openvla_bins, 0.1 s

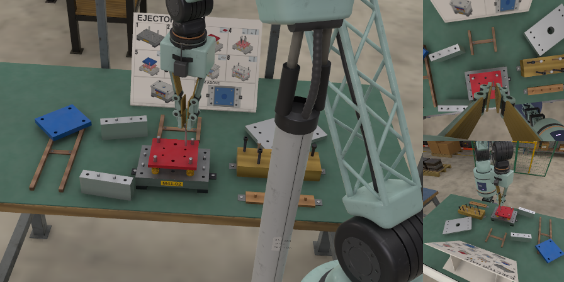R -68 -57 1476, -5 78 62, 95 22 -20, 10. Base. Camera 1069, 5 -78 -63

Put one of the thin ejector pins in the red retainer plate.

128 130 129 128 128 128 0 128 128 128
